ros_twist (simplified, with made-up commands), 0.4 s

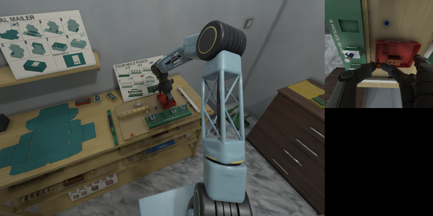R 800 -73 909, 5 -25 -97, 99 15 1, 9, tips 0 -18 175, 30 100 175, 0 14 177, -30 101 174. Camera 18 183 1635, 68 -18 -71, -25 -97 0

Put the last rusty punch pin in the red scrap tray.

twist: {linear: {x: -0.001, y: -0.004, z: -0.046}, angular: {x: 0.00, y: 0.00, z: 0.00}}
gripper: {position: 0.000}
thumb: {thumb_x: 0.000, thumb_y: 0.000, thumb_z: 0.000}
index: {index_x: 0.000, index_y: 0.000, index_z: 0.000}
middle: {middle_x: 0.000, middle_y: 0.000, middle_z: 0.000}
ring: {ring_x: 0.000, ring_y: 0.000, ring_z: 0.000}
